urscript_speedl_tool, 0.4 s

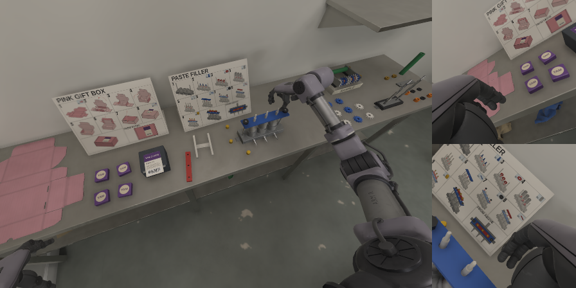R 285 573 576, 1 100 -1, -57 1 82, 43, tips 15 18 124, 23 76 125, 5 76 125, -11 40 66, -27 38 59. L -455 560 -34, 0 100 0, 56 0 -83, 96, tips 15 12 123, 26 -105 124, 5 -106 125, -16 -106 122, -40 -102 103. Base. Head -34 58. Camera 775, 0 85 53, 100 0 0

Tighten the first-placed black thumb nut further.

speedl(in_tool([-0.134, -0.042, 0.040, 0.00, 0.00, -0.70]), a=5) # right
rq_move(140) # right
set_thumb([0.000, 0.000, 0.000]) # right
set_index([0.000, 0.000, 0.000]) # right
set_middle([0.000, 0.000, 0.000]) # right
set_ring([0.000, 0.000, 0.000]) # right
set_little([0.000, 0.000, 0.000]) # right
speedl(in_tool([0.000, 0.000, 0.000, 0.00, 0.00, 0.00]), a=5) # left
rq_move(0) # left
set_thumb([0.000, 0.000, 0.000]) # left
set_index([0.000, 0.000, 0.000]) # left
set_middle([0.000, 0.000, 0.000]) # left
set_ring([0.000, 0.000, 0.000]) # left
set_little([0.000, 0.000, 0.000]) # left
set_base([0.000, 0.000, 0.000])
set_head([0.00, 0.00])
